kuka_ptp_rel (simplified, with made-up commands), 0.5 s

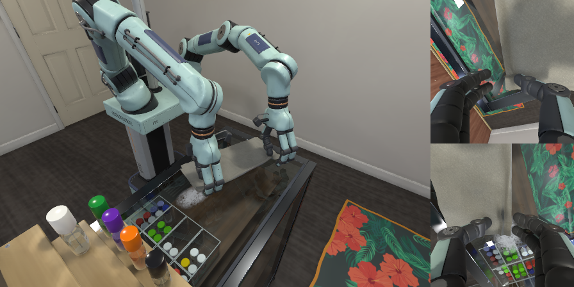R joints 10 36 3 84 -45 69 14, 655 -354 975, 2 -1 -100, 90 -44 2, 42, tips 0 -33 177, 15 31 178, -15 32 178. L joints -24 72 9 38 -52 82 -14, 770 -116 979, 19 -9 -98, -88 43 -21, 44, tips 0 35 175, 15 -31 178, -15 -31 178. Torso joints 526. Camera 973 -700 1487, -50 61 -61, 78 63 -1

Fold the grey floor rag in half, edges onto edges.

R: PTP_REL {A1 -0.27, A2 -0.23, A3 -0.09, A4 -1.26, A5 -0.10, A6 1.69, A7 -0.90}
R: GRIP(42.3)
L: PTP_REL {A1 -0.19, A2 -0.73, A3 0.02, A4 0.16, A5 -0.01, A6 -0.43, A7 -0.05}
L: GRIP(48.1)
L: SET_thumb({thumb_x 0.0, thumb_y -1.0, thumb_z 1.4})
